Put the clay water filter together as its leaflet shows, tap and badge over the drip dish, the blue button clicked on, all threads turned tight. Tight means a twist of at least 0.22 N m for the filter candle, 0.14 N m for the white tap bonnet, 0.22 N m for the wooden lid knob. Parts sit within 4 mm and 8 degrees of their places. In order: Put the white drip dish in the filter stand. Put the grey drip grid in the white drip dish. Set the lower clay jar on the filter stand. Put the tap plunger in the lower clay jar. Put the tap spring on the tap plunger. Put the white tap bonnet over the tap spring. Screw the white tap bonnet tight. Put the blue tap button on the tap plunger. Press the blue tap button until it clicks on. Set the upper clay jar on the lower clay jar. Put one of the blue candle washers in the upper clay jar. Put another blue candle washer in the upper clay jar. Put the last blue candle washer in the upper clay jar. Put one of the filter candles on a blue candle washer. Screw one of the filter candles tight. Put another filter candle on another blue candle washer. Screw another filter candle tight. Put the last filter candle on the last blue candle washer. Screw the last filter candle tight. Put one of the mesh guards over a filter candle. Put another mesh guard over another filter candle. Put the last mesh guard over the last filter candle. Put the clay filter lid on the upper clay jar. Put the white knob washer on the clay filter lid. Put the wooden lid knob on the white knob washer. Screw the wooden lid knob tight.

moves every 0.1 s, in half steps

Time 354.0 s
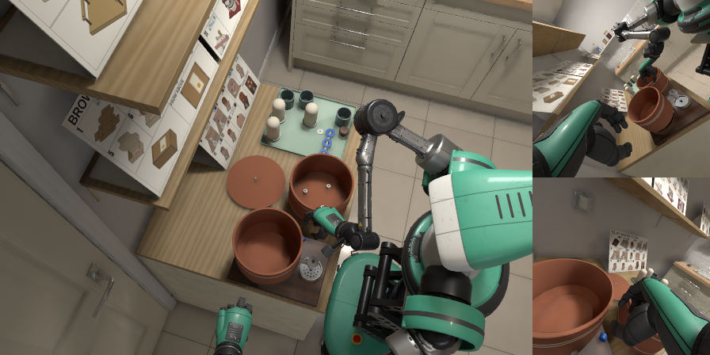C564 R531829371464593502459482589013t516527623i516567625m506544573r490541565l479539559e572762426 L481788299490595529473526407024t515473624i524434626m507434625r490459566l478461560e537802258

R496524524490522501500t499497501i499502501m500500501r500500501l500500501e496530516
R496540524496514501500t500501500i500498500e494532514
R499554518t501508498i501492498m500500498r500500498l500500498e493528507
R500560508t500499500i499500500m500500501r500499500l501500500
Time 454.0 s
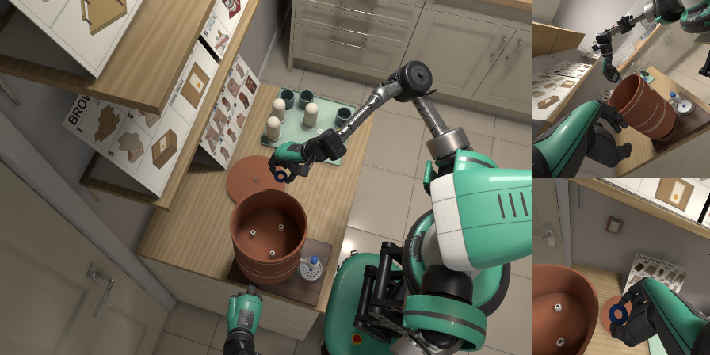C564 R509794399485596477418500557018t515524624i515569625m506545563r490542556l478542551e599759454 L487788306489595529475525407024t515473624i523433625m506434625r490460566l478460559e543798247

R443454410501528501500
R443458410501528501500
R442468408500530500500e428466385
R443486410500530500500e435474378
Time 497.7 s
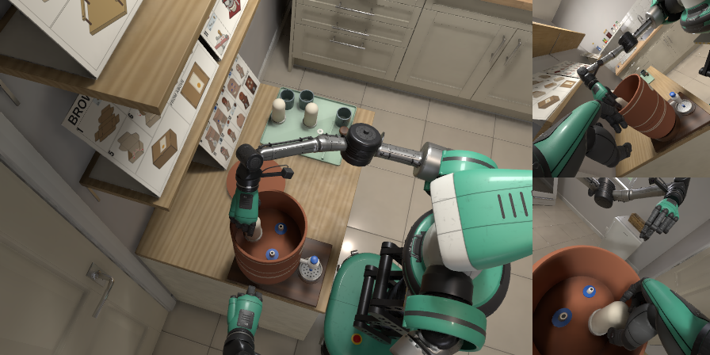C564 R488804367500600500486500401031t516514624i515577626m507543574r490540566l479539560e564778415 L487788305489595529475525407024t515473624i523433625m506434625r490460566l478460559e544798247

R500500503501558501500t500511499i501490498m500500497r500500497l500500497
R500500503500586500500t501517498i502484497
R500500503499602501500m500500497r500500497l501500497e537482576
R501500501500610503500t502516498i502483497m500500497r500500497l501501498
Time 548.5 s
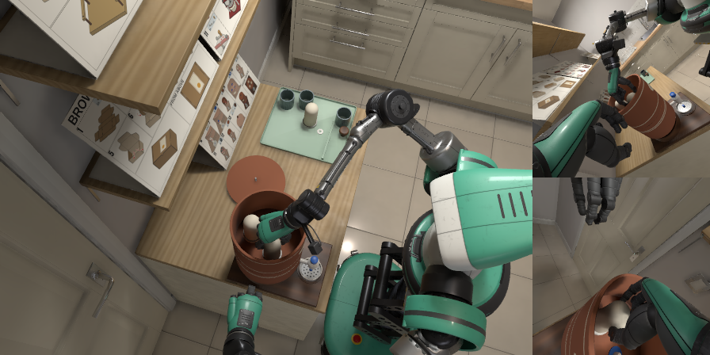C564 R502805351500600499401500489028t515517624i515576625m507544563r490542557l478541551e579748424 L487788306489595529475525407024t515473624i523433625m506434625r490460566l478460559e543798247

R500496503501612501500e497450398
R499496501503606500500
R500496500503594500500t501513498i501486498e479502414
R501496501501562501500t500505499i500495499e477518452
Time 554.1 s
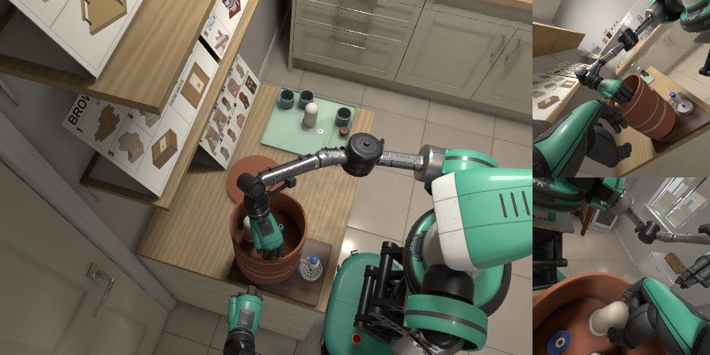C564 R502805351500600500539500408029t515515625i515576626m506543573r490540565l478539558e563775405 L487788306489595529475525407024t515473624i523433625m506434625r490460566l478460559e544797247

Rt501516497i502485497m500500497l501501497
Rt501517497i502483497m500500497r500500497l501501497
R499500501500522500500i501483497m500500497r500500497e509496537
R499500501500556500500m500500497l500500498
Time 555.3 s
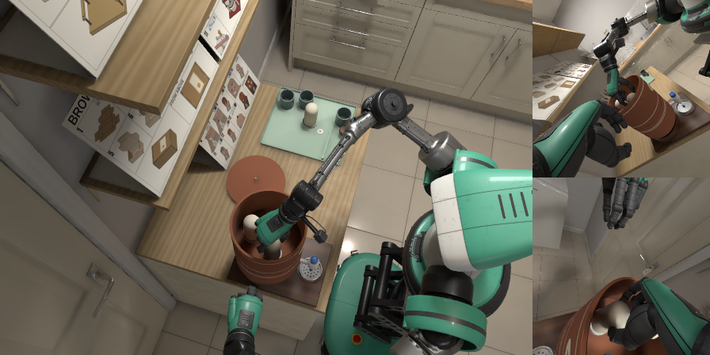C564 R502806351500600500408500461028t516517624i516576625m506544563r490541557l478541551e577756430 L487788305489595529475525407024t515473624i523433625m506434625r490460566l478460559e544798247

R500498503500612500500
R500498503500612500500e500440407
R500498503501608501500
R501496501501600501500
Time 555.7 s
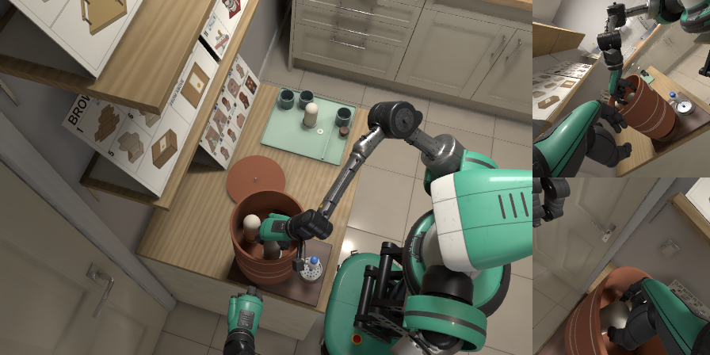C564 R502806351500600500406500535029t516516624i516576625m506545563r490542556l478542551e577744413 L487788305489595529475525407024t515473624i523433625m506434625r490460566l478460559e544798247

R501498501501580501500t500509499i500490499e476514434
R501498501500544500500t500501500i500499500
R501498501500500500500t500499500i500501500e486524514
R501498501500454500500t500499500i500502500
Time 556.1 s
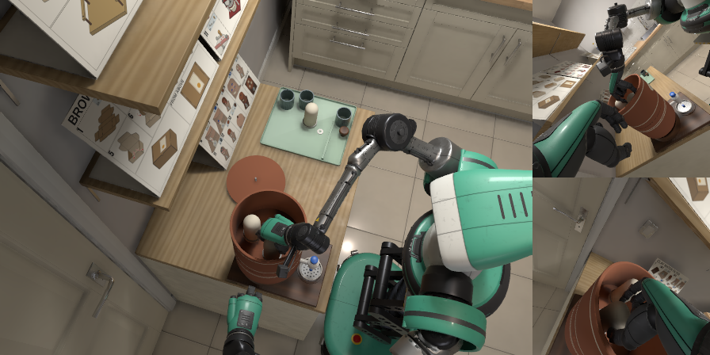C564 R502806351500600500418500557031t516515624i516577626m506546563r490542556l478542551e574746406 L487788305489595529475525407024t515473624i523433625m506434625r490460566l478460559e544798247

R501500501499420499500t500498500i500502500
R501500501499398499500i500502500
R500502500500390500500t500497500i501503500e513538592
R500502500500386500500i500503500m500499502r500499501l500499501
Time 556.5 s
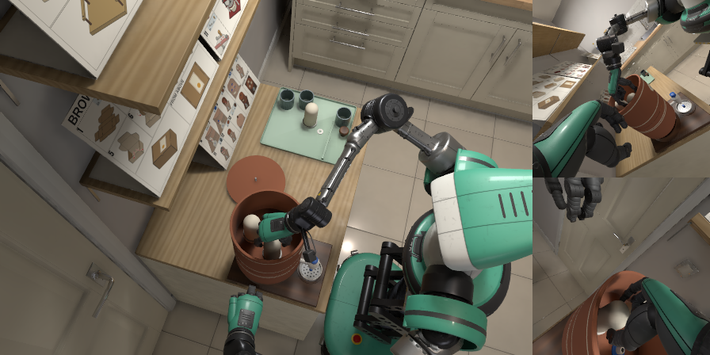C564 R502806351500600501401500488036t516512624i516580626m506545563r490542556l478542551e575752423 L487788306489595529475525407024t515473624i523433625m506434625r490460566l478460559e544798247

R501500499499386499500t499499500m500498506r501497503l500500503
R501500499499388499500m500498507r500499506l500499504
R500500497497390500500m500499507r500500505l501498506e483574520
R500500497497392500500m500500506r500500504
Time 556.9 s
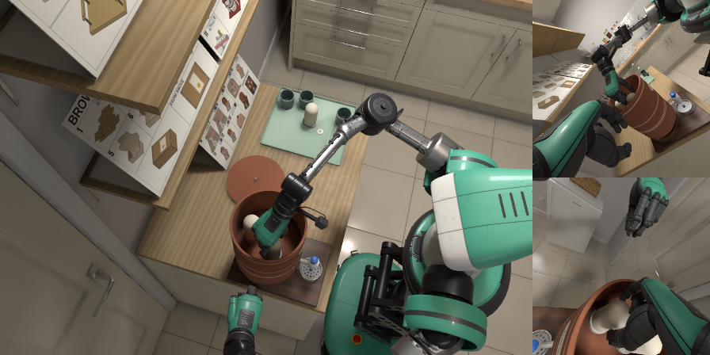C564 R502806351500600501438501422036t515512624i516582626m506543571r490540562l478540557e574766432 L487788306489595529475525407024t515473624i523433625m506434625r490460566l478460559e544798247

R499498499497392500500r500500502l500500502
R501502499500388500500r500500502l500500502
R501500499500390500500t500504500i500496500m500500501r500500503l501499502
R501500499500396500500t500505500
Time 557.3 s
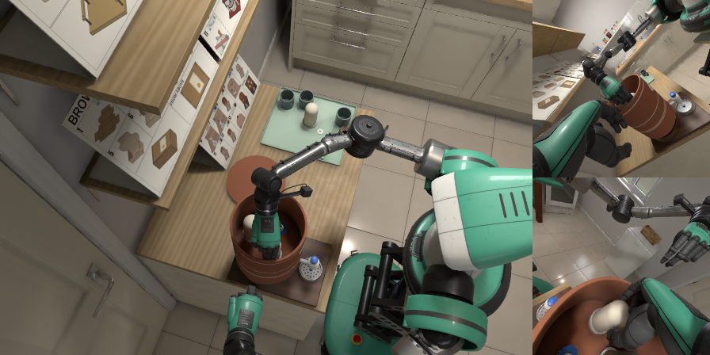C564 R502806351500600500509500400033t515513624i516580626m506543574r490540565l479539559e566776420 L487788306489595529475525407024t515473624i523433625m506434625r490460566l478460559e544797247

R501498499500414500500i500495500e476488391
R501498499500450500500t500504500i500495500
Rt500501500i500498500
Rt499508499i500493499m500500499r500500499l500500499
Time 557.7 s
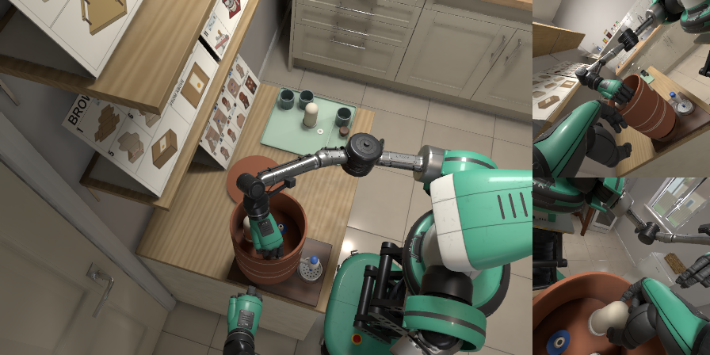C564 R502806351500600499539499408030t516515625i515577626m506543574r490540566l479539560e563775405 L487788305489595529475525407024t515473624i523433625m506434625r490460566l478460559e543798247

Rt499514498i501488498m500500497r500500497l500500497
R500500500501510501500t500521496i502480495l501500497
R500502500501538501500t501529493i503472492m500500497r500500497
R500502500500568500500i503472492m500500497r500500497l501501497e521500595
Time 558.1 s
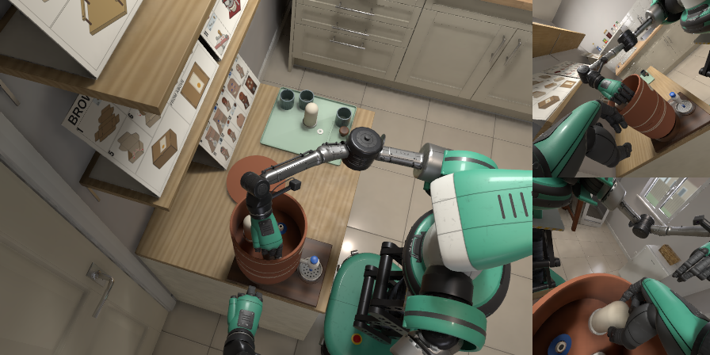C564 R502806351500600501523501403028t516516624i515575625m506543571r490540563l479539557e563775410 L487788305489595529475525407024t515473624i523433625m506434625r490460566l478460559e544798247

R499504501500590500500t501532491i503471491m500500497
R499506501499598501500m500500497r500500497l500500498
R499508501499594501500t502531492m500500497r500500497l500500498e540468574
R499508501499582501500e534458548
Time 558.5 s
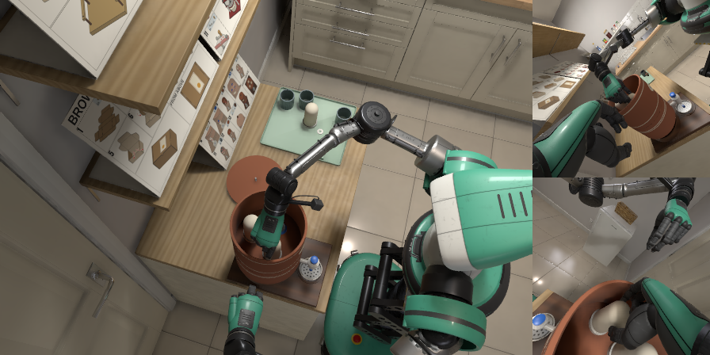C564 R502806351500600500459500409027t515517624i515575625m506543567r490540559l479540554e570772428 L487787306489595529475525407024t515473624i523433625m506434625r490460566l478460559e543798247

R499510501500566500500i504470491m500500497r500501498l500501498e525458525
R497512503500554500500e518466513
R497510503500548500500t503529492i504471492m500501498r500501498e517464506
R497510503500546500500i504472492m500501498r500501499l500501499e514464500
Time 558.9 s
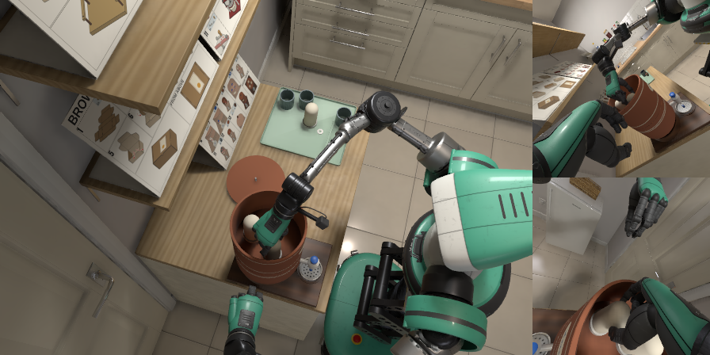C564 R502806351500600499428499431027t515517624i515575625m506544564r490541557l479540552e575763432 L487788305489595529475525407024t515473624i523433625m506434625r490460566l478460559e544798247

R497510503500548500500
R497510503503548500500
R499510504503548500500t504530493i504471492m500501500r499501499l500501499
R499510504501548499500
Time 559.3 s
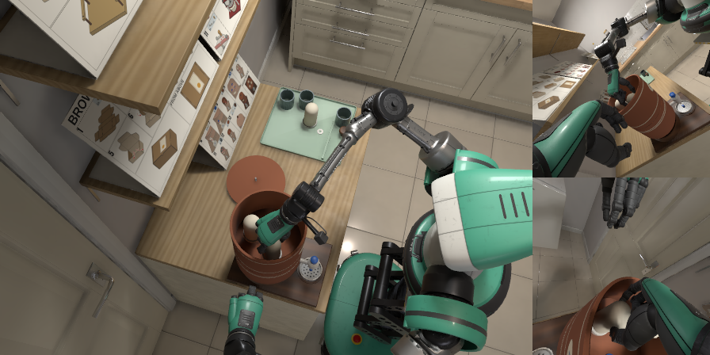C564 R502806351499600500411499454027t512518624i516576625m506545563r490541557l478541551e577756429 L487788305489595529475525407024t515473624i523433625m506434625r490460566l478460559e544798247

R497510506501548499500
R497508506501544499500t508530492i501470491r500501500e503468469
R497508506503534500500e501476473
R497508506503524500500t512530492
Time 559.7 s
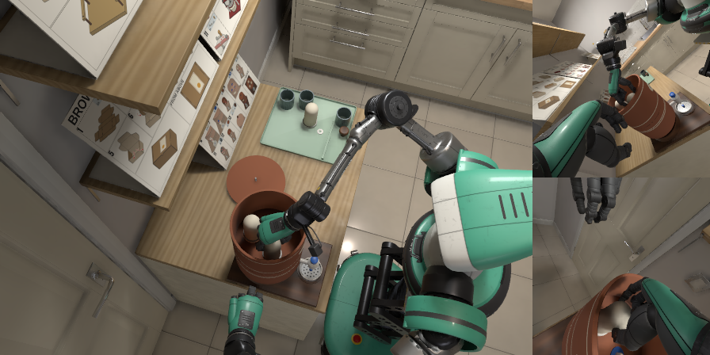C564 R502806350499600499402499480027t509518624i517575625m506545563r490542556l478542551e578750425 L487788305489595529475525407024t515473624i523433625m506434625r490460566l478460559e544798247

R499500501500494500500
R500500503499486499500t515531492
hold
hold
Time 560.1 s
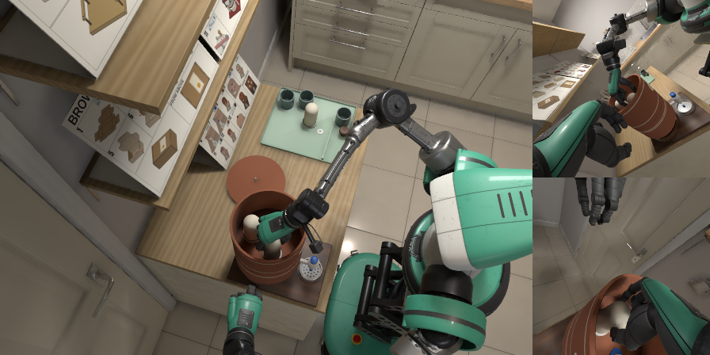C564 R502806351500600498403499476028t512517624i516575625m506545563r490543556l478542551e578751426 L487788306489595529475525407024t515473624i523433625m506434625r490460566l478460559e543798247

hold
R500500500501500501500t508519496i501482496
Rt501503500i500497500
R499498501500502500500t500499500i500501500
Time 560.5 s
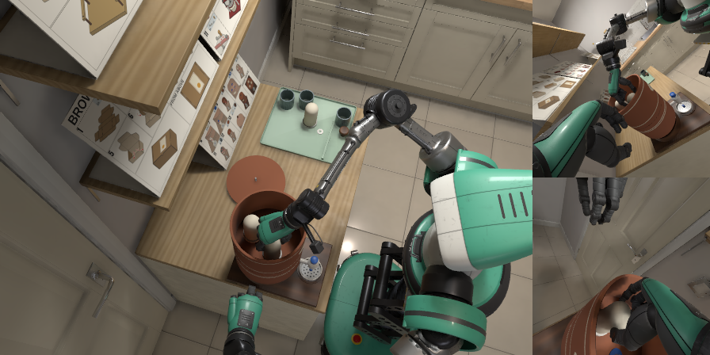C564 R502806351500600499403499475029t511517624i517576625m506545563r490543556l478542551e578752426 L487788306489595529475525407024t515473624i523433625m506434625r490460566l478460559e543798247

R499496501500504500500t501499500i500501500
R500488500t501499500i500502500
R500478500t501498500i500502500
R500466500t501494500i499505500m500499503r500499502l500499502
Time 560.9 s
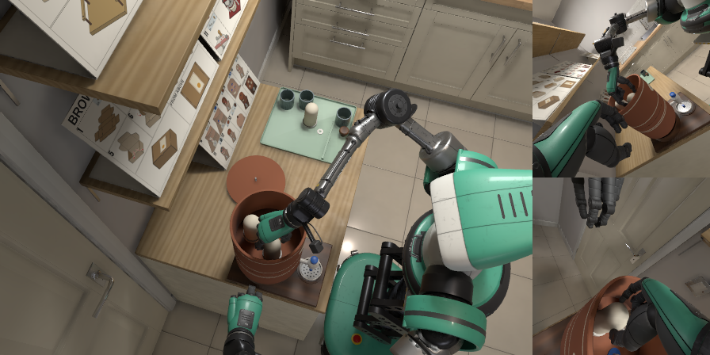C564 R502803351500600499403499477033t512514624i517579625m506545563r490543556l478542551e578751426 L487788306489595529475525407024t515473624i523433625m506434625r490460566l478460559e543798247

R501456501t502496500i499504500m500498507r500497504l500499503e508482494
R503438506t502498500i499502500m500498507r500498506l501498506
R506426517t502499500i499502500m500500507r500499504l500499503
R513430547
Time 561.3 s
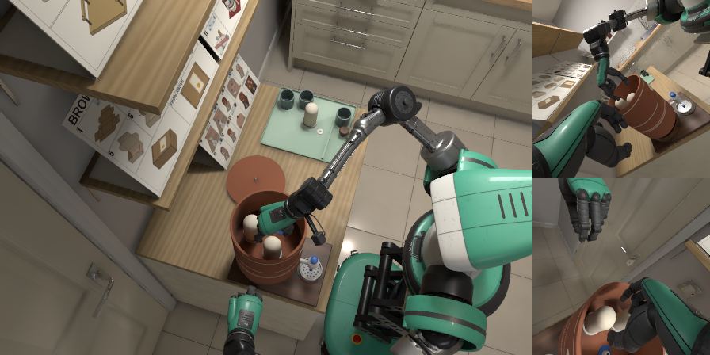C564 R503791353499600499403499477038t514510624i515583626m506543572r490540562l478540556e580747426 L487788305489595529475525407024t515473624i523433625m506434625r490460566l478460559e544798247

R523448579500496500500m500500503r500500502l500500502e540494557
R530478603501494499500m500500502e551506576
R531502613501494499500r500500502e554520582
R531522613r500500502l500500501e555532581
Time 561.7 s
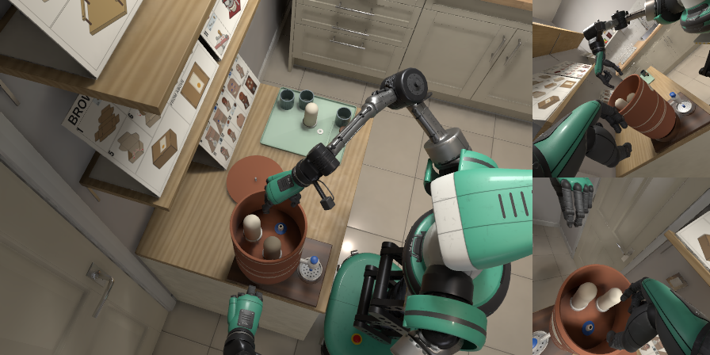C564 R508787374499600499404499474039t515510624i515584626m506544574r490540564l478540558e590748440 L487788306489595529475525407024t515473624i523433625m506434625r490460566l478460559e544798247

R530528609499496499500r500500502e561536578
R530532606499494499500l501500501
R530532606501494499500
R530534609501494499500
